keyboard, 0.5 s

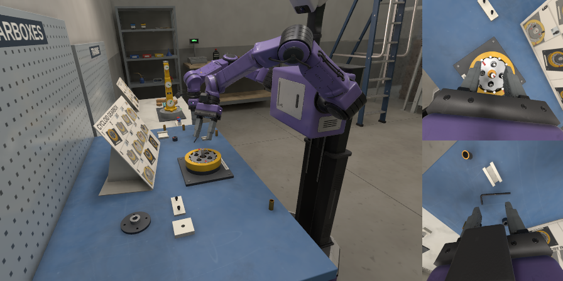R -95 409 1182, 1 100 -1, -9 0 -100, 52. L -44 357 849, -26 86 -44, -87 0 50, 47. Base. Camera 514, -1 41 91, 100 3 0

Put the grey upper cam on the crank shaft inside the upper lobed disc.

R> a89 f33 s15 e24 L> d97 f19 s93 i16 l9
